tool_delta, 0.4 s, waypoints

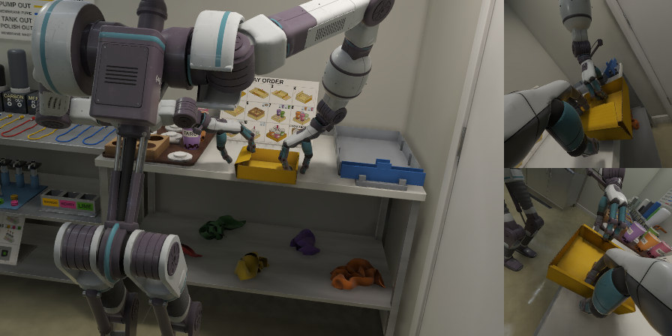R 203 629 1678, 5 100 -2, -98 5 18, 28, tips 22 34 154, 30 83 155, 6 81 154. L -10 583 1677, 38 91 18, -86 41 -30, 68, tips 21 -17 153, 30 -108 155, 6 -103 154. Base. Camera 1452, 2 35 93, 100 -6 0

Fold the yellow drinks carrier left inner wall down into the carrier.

R500497510502500500501t500500499i500501501m500501500 L501490519505501513489t500494500i499508500m500505500 B500500500
